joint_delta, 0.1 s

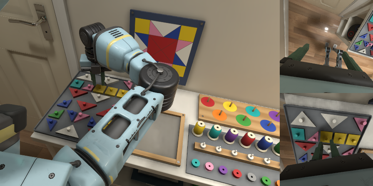R joints 124 30 -90 84 91 -91 40, 586 -163 57, 0 1 -100, 24 -97 -1, 23. L joints 146 49 -82 115 115 -106 70, 421 220 241, 0 0 -100, 0 -100 0, 110. Torso joints 322. Camera 29 -382 579, 71 6 -70, 14 -99 6

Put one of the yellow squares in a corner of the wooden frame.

R500500500499499500499500 L500504500500499497497500
